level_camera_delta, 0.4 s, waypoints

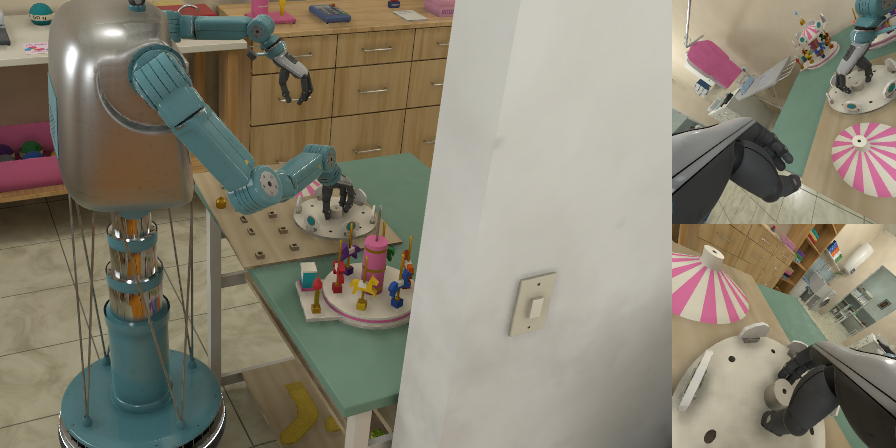R 73 1049 1902, 1 100 0, 62 0 78, 50, tips 15 14 124, 21 79 126, 5 79 125. L -60 864 2223, 4 100 1, -97 3 23, 18, tips 15 -30 124, 21 -63 125, 4 -63 125. Base. Camera 1084, 4 50 87, 100 -7 0

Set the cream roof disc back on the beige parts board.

R500500500500500500486t501507500i500491500m500492500 L500500500500500500501t500500500i500500500m500500500 B500500500
